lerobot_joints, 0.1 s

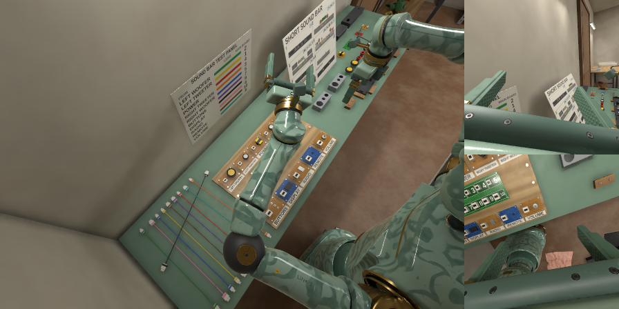R joints 150 46 -112 92 164 -125 84, 513 -276 306, 0 0 -100, 4 -100 0, 110. L joints 119 29 -84 98 14 -25 -102, 644 -41 471, 64 -74 22, -66 -67 -34, 110. Torso joints 195. Base. Camera 357 392 869, 40 -28 -87, -66 -75 -6
{"right_j1.pos": 149.9, "right_j2.pos": 46.4, "right_j3.pos": -112.0, "right_j4.pos": 92.5, "right_j5.pos": 163.9, "right_j6.pos": -125.1, "right_j7.pos": 84.4, "right_grip.pos": 100, "left_j1.pos": 119.4, "left_j2.pos": 29.4, "left_j3.pos": -83.7, "left_j4.pos": 98.3, "left_j5.pos": 14.3, "left_j6.pos": -24.9, "left_j7.pos": -102.4, "left_grip.pos": 100, "t1.pos": 194.5, "forward.pos": 0.0, "left.pos": 0.0, "turn_left.pos": 0.0}

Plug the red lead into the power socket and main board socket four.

{"right_j1.pos": 149.9, "right_j2.pos": 46.3, "right_j3.pos": -112.1, "right_j4.pos": 92.4, "right_j5.pos": 163.9, "right_j6.pos": -125.2, "right_j7.pos": 84.4, "right_grip.pos": 100, "left_j1.pos": 117.3, "left_j2.pos": 33.1, "left_j3.pos": -82.2, "left_j4.pos": 103.2, "left_j5.pos": 27.6, "left_j6.pos": -44.0, "left_j7.pos": -94.0, "left_grip.pos": 100, "t1.pos": 193.9, "forward.pos": -0.1, "left.pos": 0.1, "turn_left.pos": 0.0}
